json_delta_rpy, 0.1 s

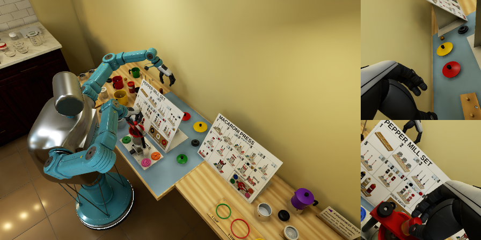R 380 59 259, 1 1 -100, 77 64 2, 11, tips 14 32 124, 23 58 126, 5 59 124. L 539 468 201, 0 0 -100, -94 34 0, 43, tips 15 -18 124, 24 -76 126, 6 -76 125. Base. Camera 634 -768 1199, 0 67 -75, 100 0 0

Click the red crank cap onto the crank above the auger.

{"right": {"position": {"x": 0.0, "y": 0.0, "z": 5.8}, "grip": 0.00, "thumb": {"thumb_x": 0.0, "thumb_y": -3.1, "thumb_z": 2.0}, "index": {"index_x": 0.0, "index_y": 1.0, "index_z": 1.0}, "middle": {"middle_x": 0.0, "middle_y": 1.0, "middle_z": 0.9}}, "left": {"grip": 0.46}}
